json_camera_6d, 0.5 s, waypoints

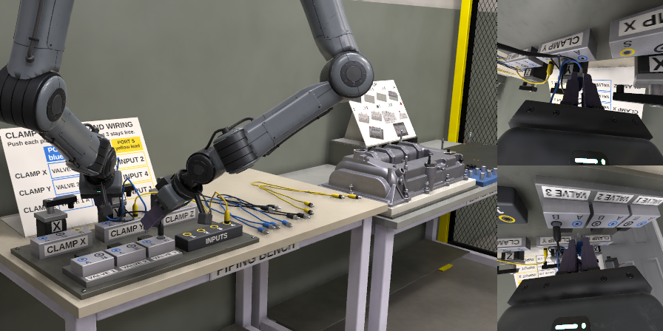R -225 126 1342, -65 61 45, -43 20 -88, 12. L -359 96 1459, -13 53 84, -99 3 -17, 12. Base. Camera 537, 2 -97 -22
{"right": {"position": [-0.225, 0.126, 1.342], "rotation": [0.625, 0.769, -0.135, -0.430, 0.195, -0.881], "gripper": 0.012}, "left": {"position": [-0.359, 0.096, 1.459], "rotation": [0.110, 0.849, -0.517, -0.986, 0.027, -0.165], "gripper": 0.012}, "base": [0.000, 0.000, 0.000]}

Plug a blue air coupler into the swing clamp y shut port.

{"right": {"position": [-0.225, 0.126, 1.341], "rotation": [0.625, 0.769, -0.135, -0.430, 0.195, -0.881], "gripper": 0.000}, "left": {"position": [-0.359, 0.099, 1.459], "rotation": [0.112, 0.846, -0.522, -0.985, 0.025, -0.171], "gripper": 0.000}, "base": [0.000, 0.000, 0.000]}
